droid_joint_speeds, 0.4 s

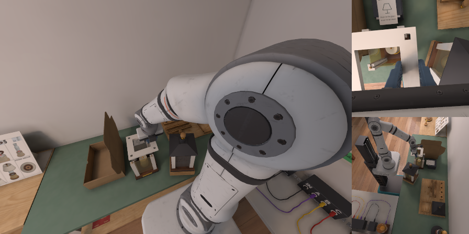R joints -18 -7 139 -9 34 25, 397 86 298, 26 -1 -96, -1 -100 1, 29. Torso joints 481. Base. Camera 0 117 799, 68 -29 -67, -39 -92 0

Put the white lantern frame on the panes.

[-0.14, 0.37, 0.20, -0.33, -0.53, 0.49, 1.00, 0.000, 0.000, 0.000, 0.000]
